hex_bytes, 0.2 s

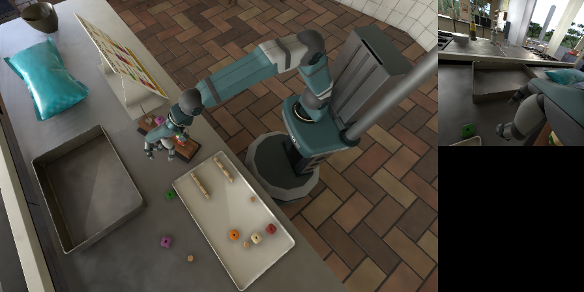R -205 667 287, -5 90 -43, -99 0 11, 30, tips 15 15 124, 15 78 126, 6 43 74. Camera 810, -1 90 44, 100 1 0

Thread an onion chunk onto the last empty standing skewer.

99E7889AF853817755AEC800800800800800800800800800
